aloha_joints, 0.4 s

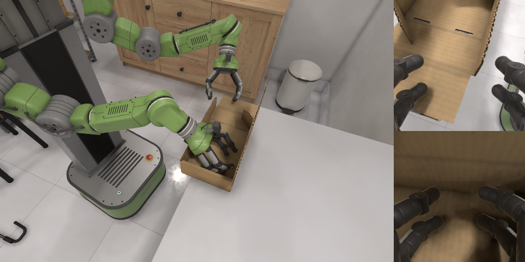R joints -26 -12 54 67 9 -69 121, 629 30 810, 75 20 -63, 26 -97 0, 39, tips 18 -28 146, 18 28 146, -18 28 146, -18 -28 146. L joints 35 -15 65 58 106 -139 61, 497 256 819, 33 -70 -64, -91 -42 0, 77, tips 18 46 147, 18 -47 146, -18 -46 147, -18 48 147. Torso joints 580. Base. Camera 716 -317 1383, -30 53 -79, 86 52 2
[0.602, -0.262, 1.129, 1.004, 1.846, -2.419, 1.062, 0.61, 0.018, 0.046, 0.147, 0.018, -0.047, 0.146, -0.018, -0.046, 0.147, -0.018, 0.048, 0.147, -0.452, -0.213, 0.946, 1.169, 0.163, -1.211, 2.112, 0.31, 0.018, -0.028, 0.146, 0.018, 0.028, 0.146, -0.018, 0.028, 0.146, -0.018, -0.028, 0.146, 0.580, 0.000, 0.000, 0.000]

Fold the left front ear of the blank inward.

[0.563, -0.183, 1.070, 0.971, 1.787, -2.349, 1.025, 0.61, 0.018, 0.046, 0.147, 0.018, -0.047, 0.147, -0.018, -0.046, 0.147, -0.018, 0.047, 0.147, -0.447, -0.201, 0.917, 1.144, 0.163, -1.180, 2.099, 0.32, 0.018, -0.028, 0.146, 0.018, 0.028, 0.146, -0.018, 0.027, 0.148, -0.018, -0.030, 0.147, 0.579, 0.000, 0.000, 0.000]
